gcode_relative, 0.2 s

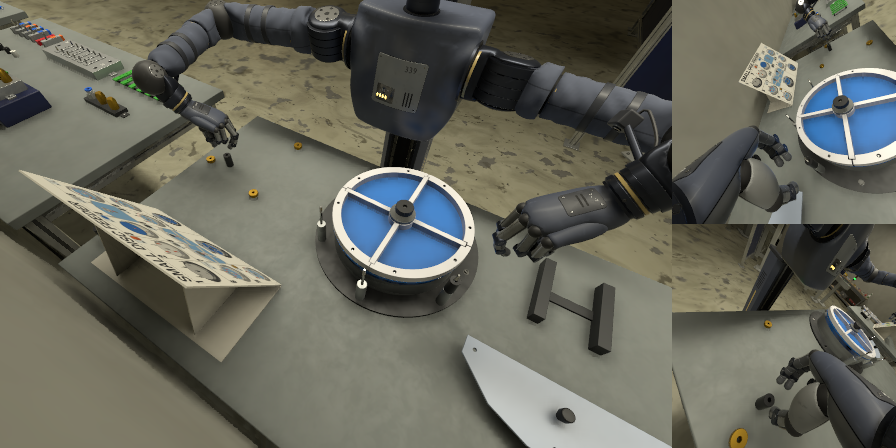R 368 -403 84, -1 0 -100, -49 87 1, 32, tips 15 23 125, 24 70 125, 7 70 125, -10 40 66, -22 39 60. L 441 350 243, 1 0 -100, -50 87 0, 29, tips 15 -25 124, 23 -69 126, 6 -68 125, -10 -40 66, -21 -39 59. Base. Camera 815 230 641, -52 -30 -80, -51 86 1

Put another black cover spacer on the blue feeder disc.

T1 G91 G1 X0.0 Y-0.5 Z-6.7 A0.0 B-0.5 C1.0 S31.7
T2 G91 G1 X0.0 Y0.0 Z0.0 A0.0 B0.0 C0.0 S29.1
